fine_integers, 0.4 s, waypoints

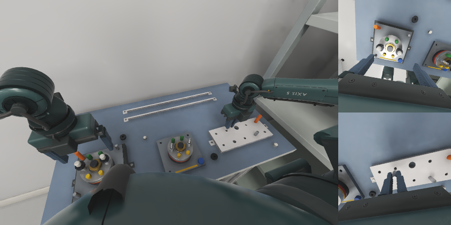R 355 -388 62, 0 0 -100, -1 -100 0, 12. L 330 134 190, 0 -1 -100, -1 -100 1, 107. Base. Camera 104 -25 532, 64 -21 -74, -32 -95 0
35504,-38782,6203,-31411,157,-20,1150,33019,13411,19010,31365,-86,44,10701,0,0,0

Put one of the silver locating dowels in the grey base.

33375,-31544,10100,-31415,201,-13,49,33011,13336,18987,31365,28,-46,10701,47,34,-2
